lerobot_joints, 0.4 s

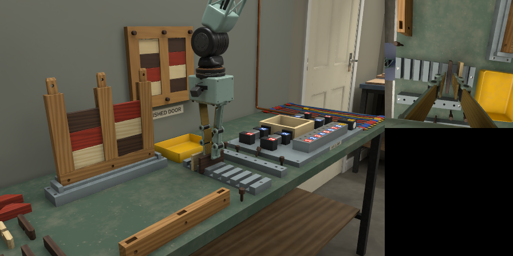R joints -8 42 109 -1 29 99, 759 100 56, 0 0 -100, 100 -1 0, 23. Torso joints 135. Base. Camera 87 803 412, 71 -65 -28, -69 -73 -3
{"j1.pos": -7.9, "j2.pos": 41.5, "j3.pos": 109.0, "j4.pos": -0.6, "j5.pos": 29.3, "j6.pos": 99.1, "grip.pos": 13, "t1.pos": 134.6, "forward.pos": 0.0, "left.pos": 0.0, "turn_left.pos": 0.0}

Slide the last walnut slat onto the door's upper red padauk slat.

{"j1.pos": -7.9, "j2.pos": 41.5, "j3.pos": 109.0, "j4.pos": -0.6, "j5.pos": 29.3, "j6.pos": 99.2, "grip.pos": 0, "t1.pos": 134.6, "forward.pos": 0.0, "left.pos": 0.0, "turn_left.pos": 0.0}
